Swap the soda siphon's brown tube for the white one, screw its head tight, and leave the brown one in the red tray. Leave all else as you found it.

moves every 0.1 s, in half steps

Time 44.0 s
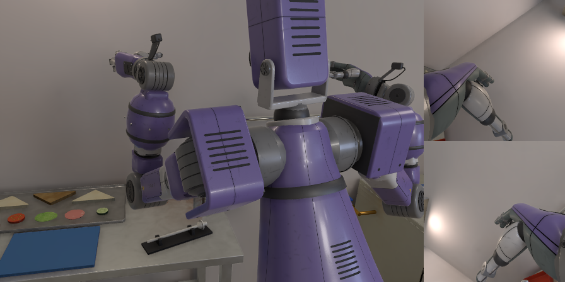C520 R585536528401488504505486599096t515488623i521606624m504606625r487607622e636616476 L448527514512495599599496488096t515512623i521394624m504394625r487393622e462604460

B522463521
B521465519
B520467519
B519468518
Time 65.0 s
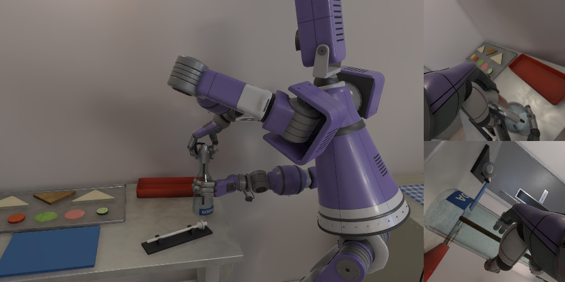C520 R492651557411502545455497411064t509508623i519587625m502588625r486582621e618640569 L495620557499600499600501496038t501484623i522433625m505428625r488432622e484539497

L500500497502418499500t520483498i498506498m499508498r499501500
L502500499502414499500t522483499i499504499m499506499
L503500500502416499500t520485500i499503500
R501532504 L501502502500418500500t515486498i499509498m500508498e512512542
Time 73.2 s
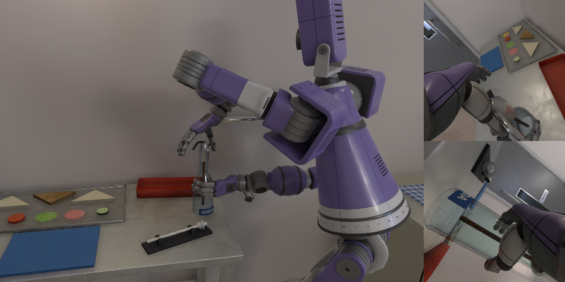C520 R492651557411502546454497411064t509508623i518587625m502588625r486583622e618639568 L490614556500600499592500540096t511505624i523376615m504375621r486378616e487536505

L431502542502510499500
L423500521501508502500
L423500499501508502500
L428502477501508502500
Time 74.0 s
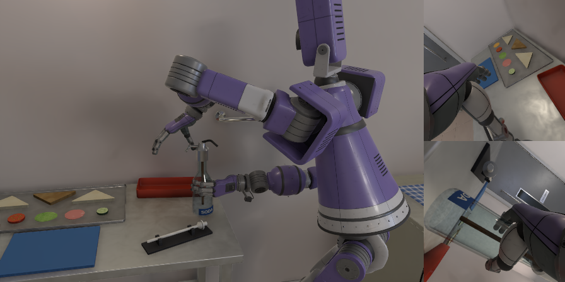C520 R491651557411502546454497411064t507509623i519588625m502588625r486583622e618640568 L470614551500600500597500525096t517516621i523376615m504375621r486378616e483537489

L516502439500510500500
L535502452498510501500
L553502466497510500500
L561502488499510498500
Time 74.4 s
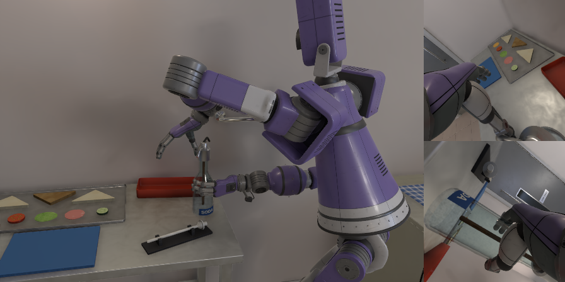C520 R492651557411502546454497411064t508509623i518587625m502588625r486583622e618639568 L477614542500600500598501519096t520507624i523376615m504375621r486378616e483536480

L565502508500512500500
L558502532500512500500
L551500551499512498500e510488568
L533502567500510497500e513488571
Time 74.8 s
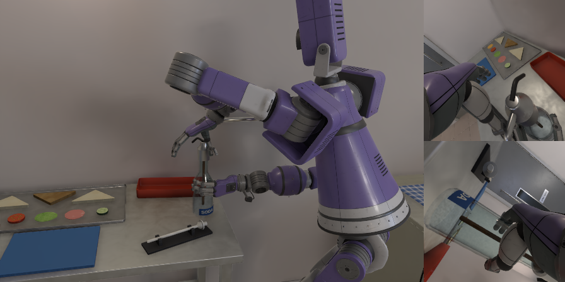C520 R492651557411502546454497411064t509508623i518587625m502588625r486583622e618639568 L489614546500600499599500511096t514505625i523376615m504375621r486378616e484535488

L516502575502510499500e513494568
L492500575500510500500e508504553
L473500573500510500500e506506542
L455502564500510500500
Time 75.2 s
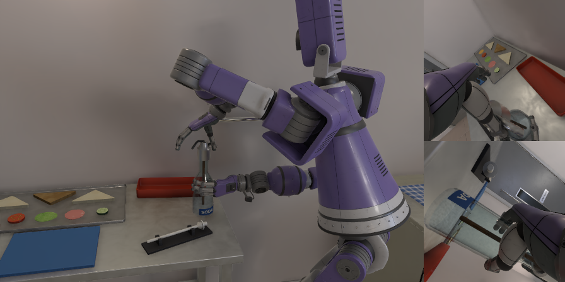C520 R492651557411502546454497411064t509508623i518587625m502588625r486583622e618640568 L490614561500600499600500503096t510507624i523376615m504375621r486378616e486534500

L439502552501510502500
L426500531501510502500t506500501
L421500509501508502500
L426500487501508502500
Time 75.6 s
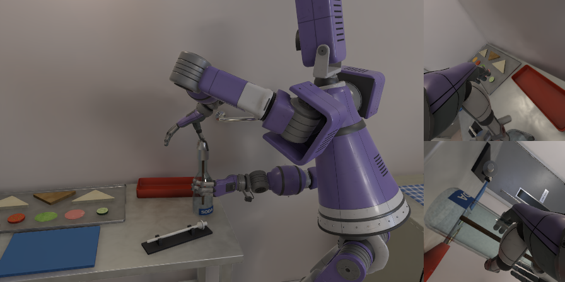C520 R492651558411502546454497411064t509509623i518588625m502588625r486583622e618640569 L480613567500600499600500496096t510514622i523376615m504375621r486378616e485537498

R507538502 L435502466501508502500
L450502450501510502500
L470502439500510500500
L491502437500510500500
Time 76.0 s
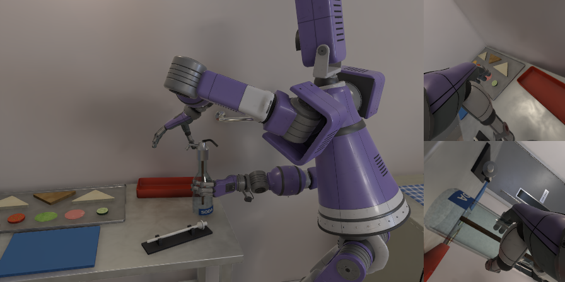C520 R492651557411502546454497411064t507509623i518588625m502588625r486583622e618640569 L470613560500600500599500489096t518516622i523376615m504375621r486378616e483538485

L511502438500510500500e496512427
L534502450500510500500e498516442
L550502466500510500500
L544502481499508498500
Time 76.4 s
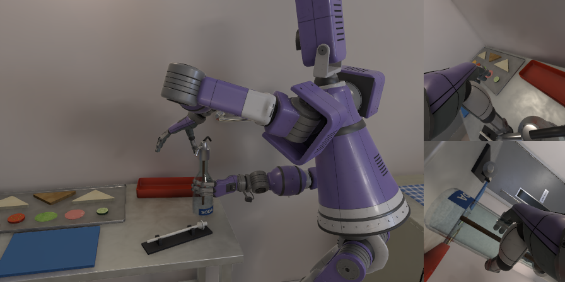C520 R492651557411502546454497411064t508509623i518587625m502588625r486583622e618640568 L476613548500600500598500481096t517508624i523376615m504375621r486378616e482540474

L519500494
L500502500500502500500
L496502501
hold
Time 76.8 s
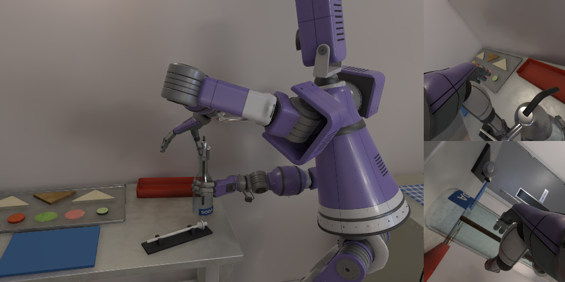C520 R492651557411502546454496411064t508509623i518587625m502588625r486583622e618640568 L479613547500600500598500479096t516509624i523376615m504375621r486378616e483540473

L496502501499500498500i500503502m500505501r500505502
L493498495t499504499i498517509m500518504r501515506
L491490489i498517509
L490478479
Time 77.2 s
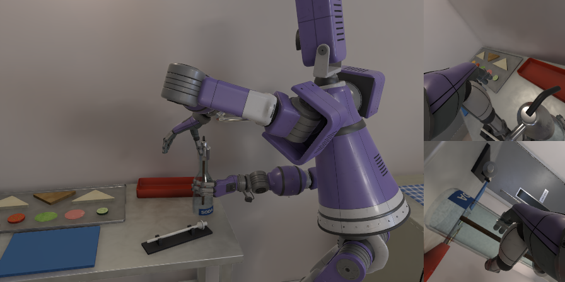C520 R492651557411502546454496411064t508509623i518587625m502588625r486583622e618640568 L478612546500600500598500479096t515511623i521389622m504390625r487390621e483540472

L494468474
L511470475i500502501
L532478486m500501500
L550494507
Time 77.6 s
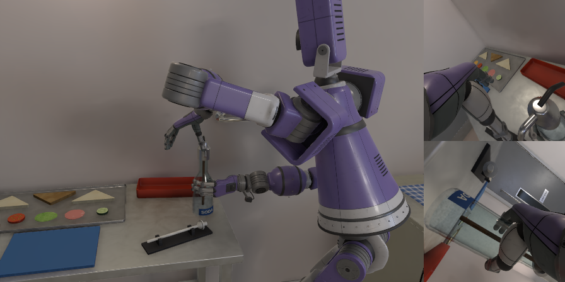C520 R492651557411502546454496411064t508509623i518587625m502588625r486583622e618640568 L481606541500600500598500479096t515512623i521394624m504393625r487393622e484538466

L560512533
L552530553e494488592
L538544560e495498596
L523546552
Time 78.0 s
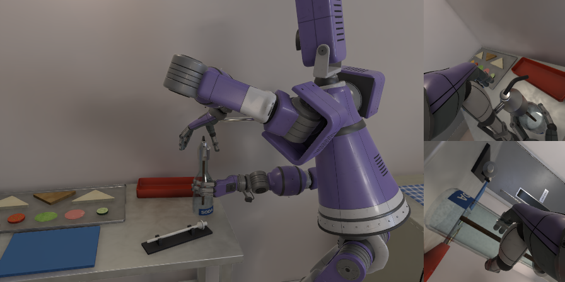C520 R492651557411502546454496411064t508509623i518588625m502588625r486583622e618640568 L493611550500600500598500479096t515512623i521394624m504394625r487393622e483536483

L510540536
L503532519
L498522507
L497512503
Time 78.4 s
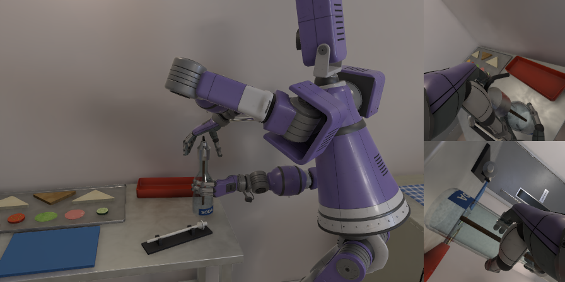C520 R492651557411502546454496411064t508509623i518587625m502588625r486583622e618640568 L495617555500600500598500479096t515512623i521394624m504394625r487393622e483539491

hold
hold
Lt500497501i500501500r500501500
Lt500489501i500506501m500506500r500507500
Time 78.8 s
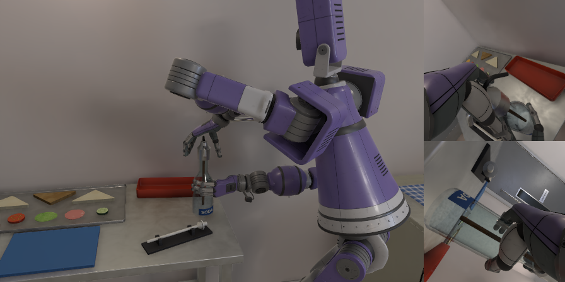C520 R492651557411502546454496411064t508509623i518587625m502588625r486583622e618640568 L495618555500600500598500479096t515511623i521396625m504394625r487393622e483539491

Lt500484501i500511501m500512500r500512500
Lt500486501i500509500m500512500r500512500
Lt500489500i500506499m500512500r500512500
Lt500488500i500507499m500512500r500512500
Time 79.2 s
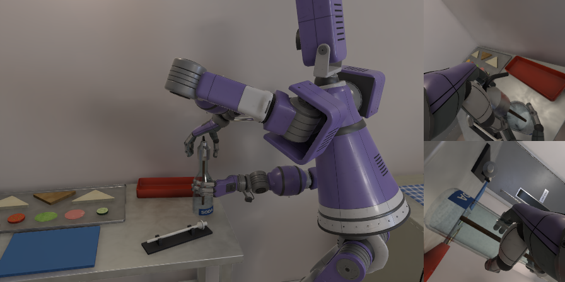C520 R492651557411502546454496411064t508509623i518587625m502588625r486583622e618640568 L495618555500600500598500479071t515494625i521408626m504409625r487409622e483539491

Lt500489500i500510500m500512500r500512500
Lt500489500i500510500m500512500r500512500
Lt500490500i500511500m500512500r500512500
Lt500491500i500511500m500512500r500512500
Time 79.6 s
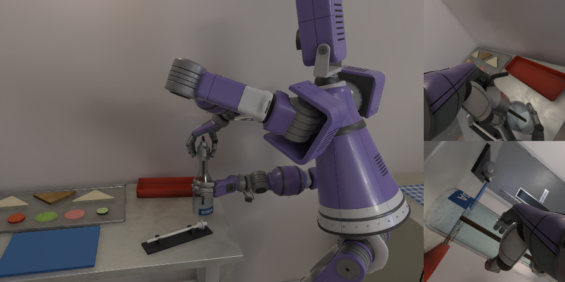C520 R492651557411502546454496411064t508509623i518587625m502588625r486583622e618640568 L495618555500600500598500479045t515482625i521421626m504424625r487424622e483539491

Lt500504500i500512500m500512500r500512500
Li500513500m499500500r500512500
Lt501489498i500505499m500502499r500501500
Lt502470493i500513496m500506497
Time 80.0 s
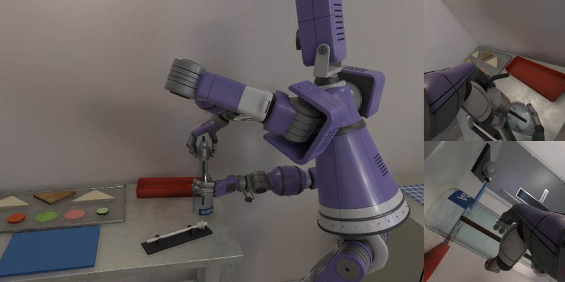C520 R492651557411502546454496411064t508509623i518587625m502588625r486583622e618640568 L494618555500600500598500479042t515484625i521427626m504427625r487434622e483539491

Lt504455485i499522492m501512496
Lt503466490i499520494m500510497
L496502501t503469491i499522494m500512497r500502500
Lt503469491
Lt504467490
Lt504466489i500523493m501512496
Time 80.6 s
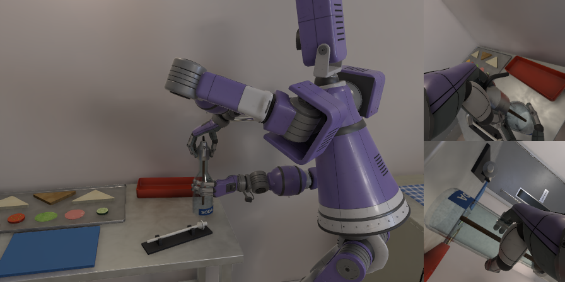C520 R492651557411502546454496411064t508509623i518587625m502588625r486583622e618640568 L495618555500600500598500479039t514481624i521426626m503428625r487433622e483539491

L496502501500476500500t504465489
L496502501500438500500t504464488i499524493
L497502503500412500500e514510575
L497502503500404500500t505459485i498526492m501513495
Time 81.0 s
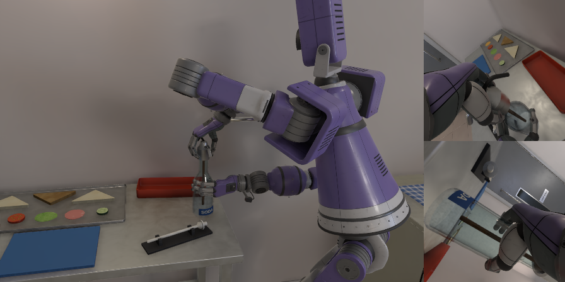C520 R492651557411502546454496411064t508509623i518587625m502588625r486583622e618640568 L495618555500600500597500524039t514481624i521426625m504428625r487433622e484541500

L497502500498428501500t506456483i499528491m501515495
L497502500498464501500
hold
L496502501
hold
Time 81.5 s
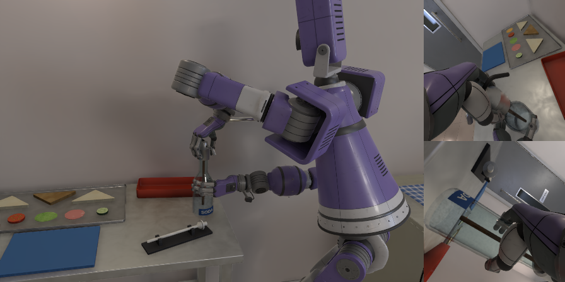C520 R492651557411502546454496412064t508509623i518587625m502588625r486583622e618640568 L495618555500600500588500547038t514481624i521426625m504428625r487433622e486542506

L496500501
L496494501
L496490501
L496490501
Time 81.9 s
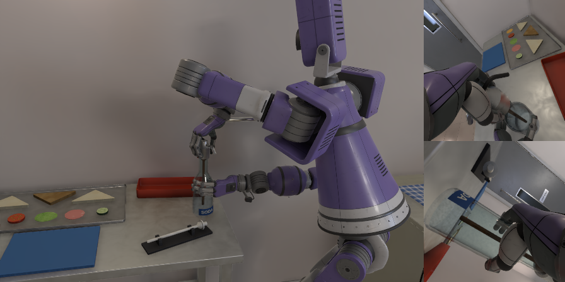C520 R492651557411502546454496412064t508509623i518587625m502588625r486583622e618640568 L495616555500600500588500547038t514481624i521426625m504428625r487433622e486542506

L496492501
L496490501
L497492500
hold
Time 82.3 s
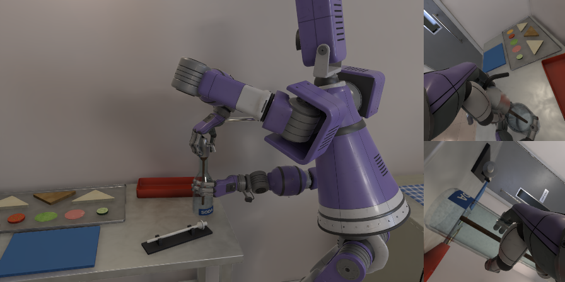C520 R492651557411502546454496412064t508509623i518587625m502588625r486583622e618640568 L494615555500600500588500547038t514481624i521426625m504428625r487433622e486541505

hold
Rt509544490i501474498m502485498r502493499 L497498503
R504534505t504522498i501487500m501493499r501497500 L497492503e506482500
R504530505t501500500i501500500m500500501r500501500 L496482501e509472498
Rt501499500i501501500m500501500 L496468501e512462495
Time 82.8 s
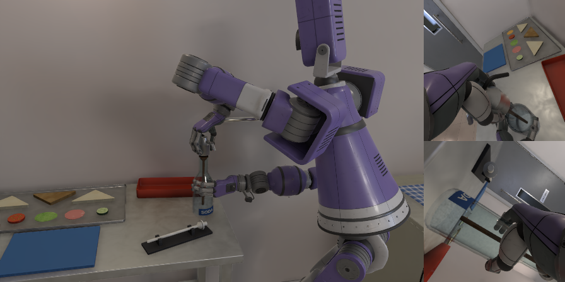C520 R492651557411502546453497412066t507508623i517589624m501589625r485583622e618640568 L494613555500600500588500547038t514481624i521426625m504428625r487433622e487538505

Rt501499500i501501500m501501500r501502500 L497456500e511462491
Rt502498500i501501500m501502499r501501500 L500448500e511466488
Rt502497500i501502500m501503499r502501500 L500448500t507456482e514458486
Rt504490501i502507501m501509500r502509500 L500464500e516460491
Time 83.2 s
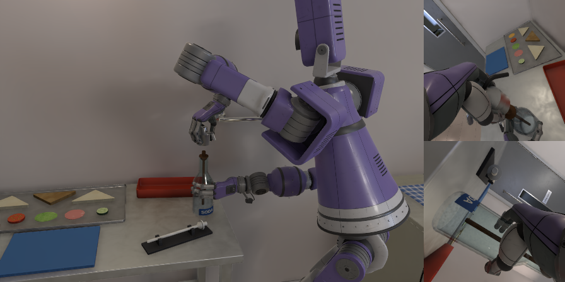C520 R492654558412503547453499412071t508505623i518592624m502591625r484588622e618640568 L494603555500600500588500547038t515481624i521426625m504428625r487433622e489530503

Rt505487501i503514500m501513500r504515499 L498476501e516468497
Rt506485500i503511500m501513501r504518499 L498486501
Rm501508500r502514499 L500496500
Ri501502499r500506500
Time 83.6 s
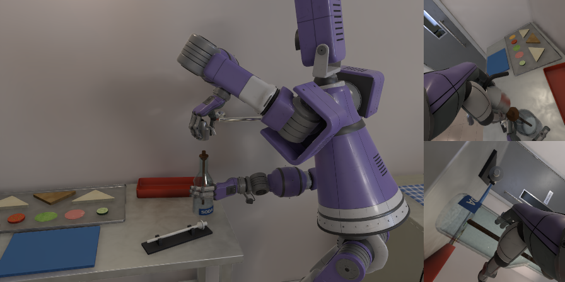C520 R492655558412504547453500412096t514489623i521605624m503605625r488607621e619640568 L494599555500600500588500547038t516480624i521426625m504428625r487433622e491525502

Ri501502499
Rt501500500r500498501
Ri500500501
R502502499r500499500 L503502500
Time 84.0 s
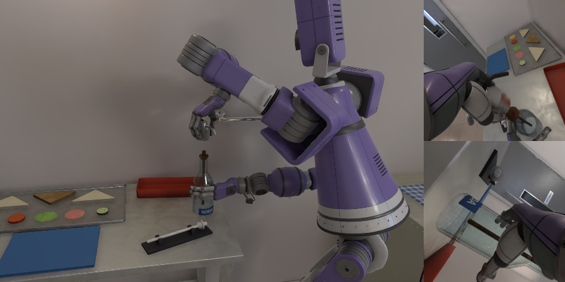C520 R492655558412504547453500412096t515488623i522607623m504606625r487607622e619640568 L494599555500600500588500547038t516480624i521426625m504428625r487433622e491525502

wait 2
R500502500
hold
Lt504457483m500516494
hold
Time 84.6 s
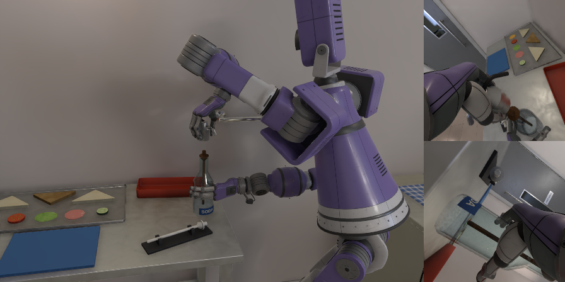C520 R493655558412504547453500412096t515488623i521605625m504606625r487607621e619640567 L494599555500600500588500547038t516480624i521426625m504428625r487433622e491525502

hold
hold
hold
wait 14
Lt503457482
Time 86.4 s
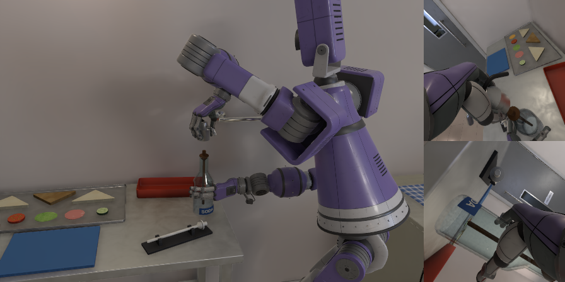C520 R493655558412504547453500412096t515488623i521605625m504606625r487607621e619640567 L494599555500600500588500547038t515480624i521426625m503428625r487433622e491525502

hold
hold
hold
hold
hold
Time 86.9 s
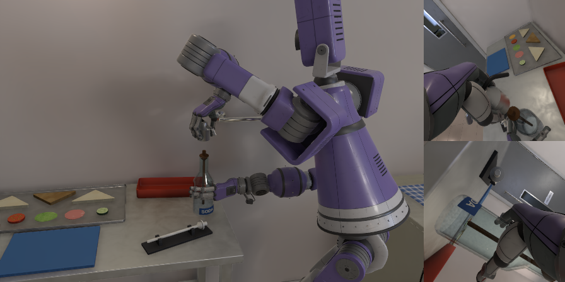C520 R493655558412504547453500412096t515488623i521605625m504606625r487607621e619640567 L494599555500600500588500547038t513480624i521426625m503428625r487433622e491525502

hold
hold
R510492494 L495500488500496500500
R524484488498500501500 L487500475500492500500
R540470476 L476498453500484500500
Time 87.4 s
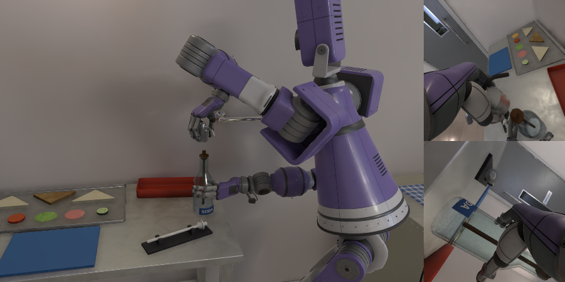C520 R495653557412504547453499412096t515488623i521605625m504606625r487607621e621640567 L493600553500600500587500549038t513480624i521426625m503428625r487433622e491526500

R555458469498500504500 L464498433500478500500
R562452466 L453500417500474500500t506457483
R561454467498498504500 L447500406500470500500
R546462474 L445500400500466500500e490512401
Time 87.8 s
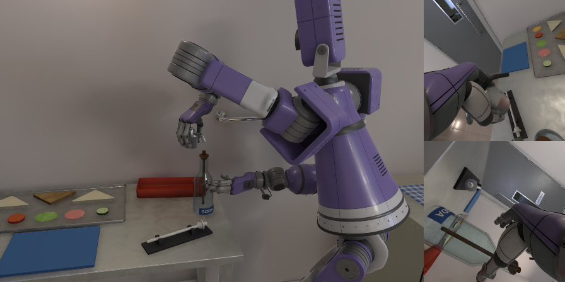C520 R508643549411502546454497411096t515488623i521605625m504606625r487607621e633639566 L482599534500600500575500566038t514480624i521426625m503428625r487433622e487528484

R530476483 L445500400500466500500e497514403
R515488493 L443500399500468500500e502520407
R505496496 L444500403498468501500
L451498411498470501500
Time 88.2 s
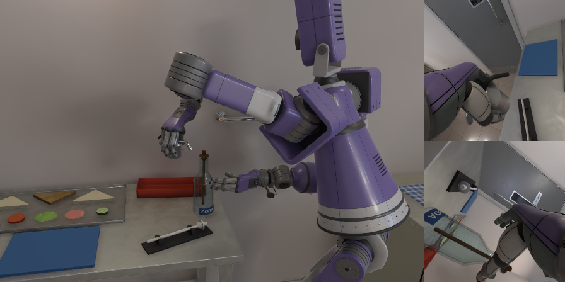C520 R511641548411502546454497411096t515488623i521605625m504606625r487607621e637638565 L472600516500600501559499580038t514480624i521426625m503428625r487433622e487532464

L457498424500474500500
L469500445500482500500
L480500464498488501500
L491498484
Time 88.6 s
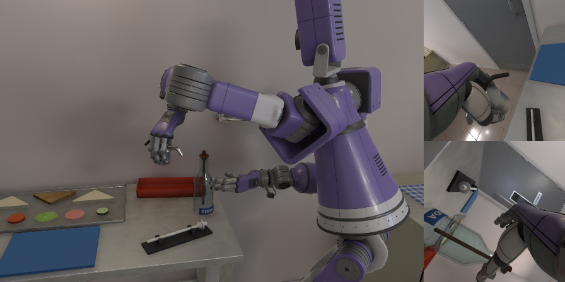C520 R511641547411502546454497411096t515488623i521605625m504606625r487607621e636638565 L465600503500600501547499588038t514480624i521426625m503428625r487433622e488537453

hold
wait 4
L498498501
hold
L500498500t507457483i499528492
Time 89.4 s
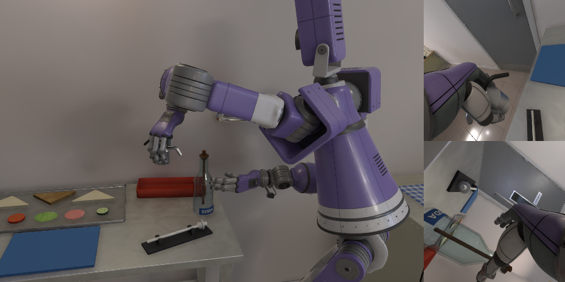C520 R511641548411502546454497411096t515488623i521605625m504606625r487607621e636638565 L465599503500600500547500588038t514480624i521426625m503428625r487433622e488537453

hold
hold
hold
hold
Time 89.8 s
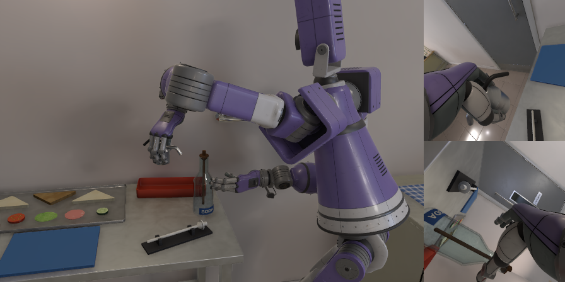C520 R511641548411502546454497411096t515488623i521605625m504606625r487607621e636638565 L465599503500600500547500588038t516480624i520426626m503428625r487433622e488537453

hold
Rm500499500
Ri498501499m500485500r500492501
Ri496501499m501453485r500467497
Ri495502499m502444465r502440474
Ri496503499m502457453r503444449
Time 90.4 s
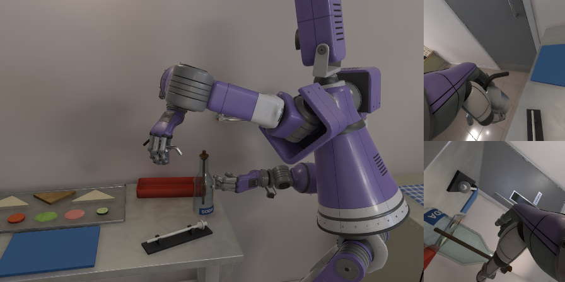C520 R511641548411502546454497411079t515488623i518602625m504562611r485572617e636638565 L465599503500600500547500588038t516480624i520426626m503428625r487433622e488537453

Rm502481463r505468452 Lt504457483i500528491
hold
Rr499499492
Rr500500495
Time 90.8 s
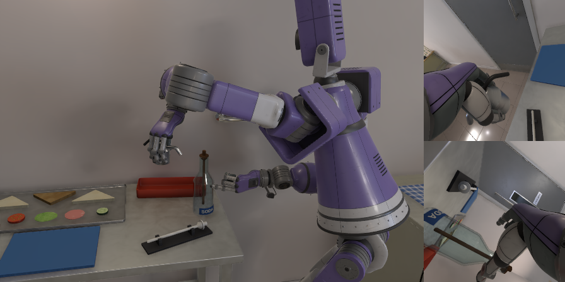C520 R511641548411502546454497411071t515488623i515605624m506543575r490540570e636638565 L465599503500600500547500588038t515480624i521426626m503428625r487433622e488537453

hold
hold
hold
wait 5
R499490498499502498500t500507501i500493501 L503498503500494500500
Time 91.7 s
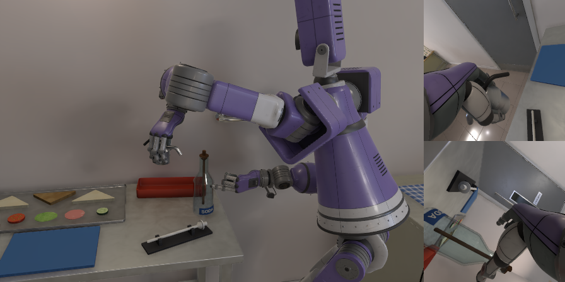C520 R511641548411502546454497411071t515488623i515605624m506543575r490540566e636638565 L465599503500600500547500588038t515480624i522426626m503428625r487433622e488537453

R497476500496502495500t500512501i500488501 L502498506500488500500
R494456500495504491500t500516501i500484501 L504498507500480500500
R492438499493506485500t500513500i500486500 L506500510500472500500e495488528
R486422499492508481500t500513500i500486500 L506500513500466500500e494486534
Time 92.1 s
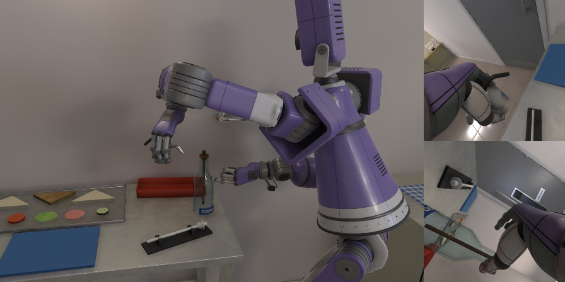C520 R510633547413509549451497413047t515504624i515589625m506543575r490540566e632638569 L466599504500600500534500594038t515480624i522426626m503428625r487433622e487536457

R484416500490510479500i500492500 L506498513499462498500
R480418504492510481500t500514500i500489500m500500499r500501499 L506498513499460498500
R480436507493508482500t500502500i500498500r500501500 L509500514500460500500
R482458510494504487500t500503500i500497500 L509500514500462500500
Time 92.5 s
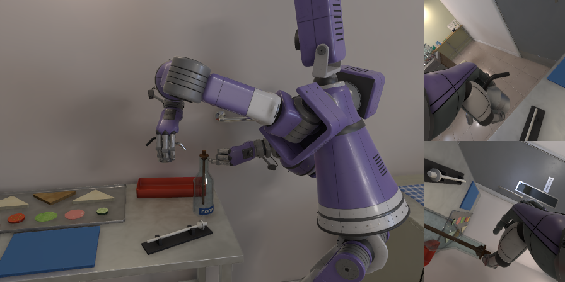C520 R507619548418522553446498416030t515515624i515578625m506543574r490540566e616639571 L467599506500600500510500599038t515480624i522426626m503428625r487433622e486535464

R485474510495502491500t500507499i500491499 L509498514500462500500
R491488508t501524495i502475494m500500497r500500497 L507498515500460500500
R497496503t500502500i500498500m500500501r500499500 L507500515500460500500
R500500500500502500500t499493501i499509501 L506500513500464500500
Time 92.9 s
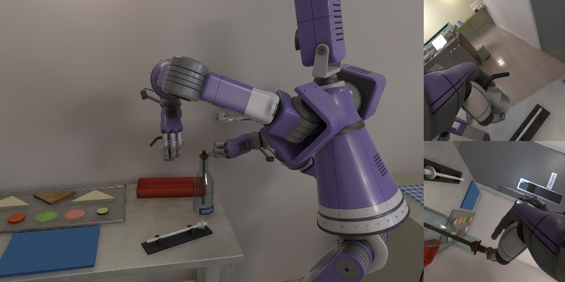C520 R504614550420528553444499417009t516529622i516562622m506543572r490541565e610638572 L469599509500600500481500598038t515480624i522426626m503428625r487433622e485535468

Rt499487502 L506498510500470500500m502517493e501494510
Rr500500501 L506498508500476500500
L504498505500484500500
L503500503502492499500
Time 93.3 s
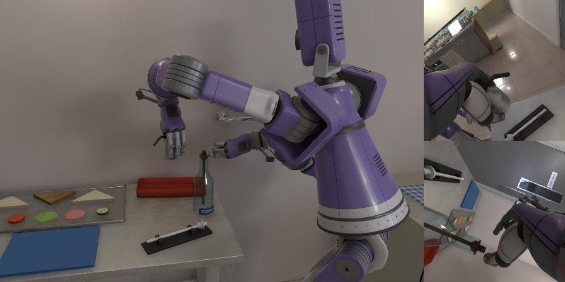C520 R504614550421528554444499417027t515517624i515576625m506543575r490540566e610638571 L470599512500600499461501592038t515481624i522426626m505428625r487433622e485534470

hold
L500498500500500500500
hold
Rt500503500i500498500
R494502505t500505500i500496500
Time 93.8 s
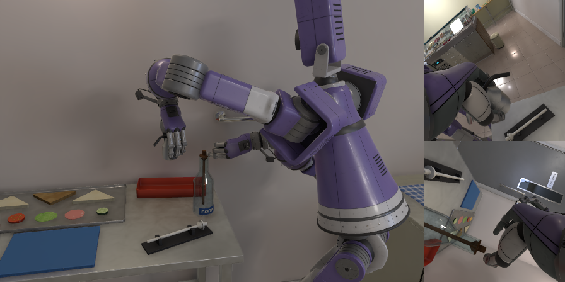C520 R504614550421528554444499417027t515517624i515576625m506543575r490540566e610638571 L470599512500600500460500591038t515481624i522426626m505428625r487433622e485535470

R486506509
R479508515502498499500t500504500i500496500
R474508519t500503500i500496500
R474508519t500503500
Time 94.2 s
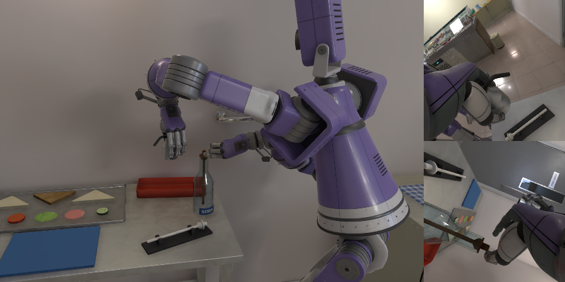C520 R500615552420528553444500417020t515523624i515571625m506543575r490540566e608637574 L470599512500600500460500592038t515481624i522426626m505428625r487433622e485535470

R476508515t500503500i500496500
R483508511t500503500
R488504508t500503500i500496500
R494502505t500503500i500496500
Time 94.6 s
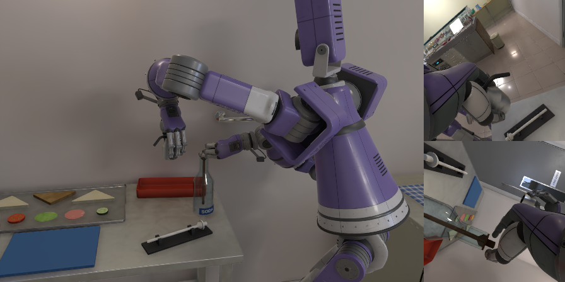C520 R496617555420528553444500417014t515526624i515568625m506543575r490540566e606637576 L470599512500600500460500592038t515481624i522426626m505428625r487433622e485535470

Rt500503500
Rt500504500i500496500
Ri500496500 L500500500
Rt500504500i500496500 Lt506457482
